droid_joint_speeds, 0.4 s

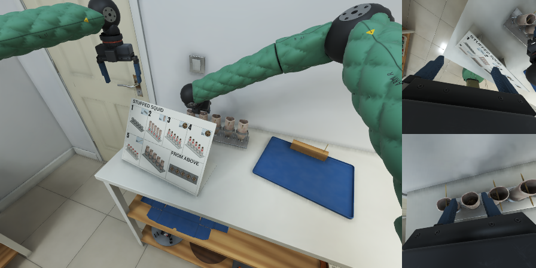R joints 108 14 -126 92 61 -66 -70, 933 -5 161, 64 -23 -73, -34 -94 0, 56. L joints 105 50 -92 97 -80 98 -132, 806 300 374, 0 0 -100, 0 -100 0, 110. Torso joints 731. Base. Camera 153 4 640, 77 0 -63, 0 -100 0

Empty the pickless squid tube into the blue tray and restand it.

[-0.16, 0.03, 0.09, -0.05, -0.14, -0.05, -0.02, 0.49, 0.00, 0.00, 0.00, 0.00, 0.00, 0.00, 0.00, 0.00, 0.000, 0.000, 0.000, 0.000]
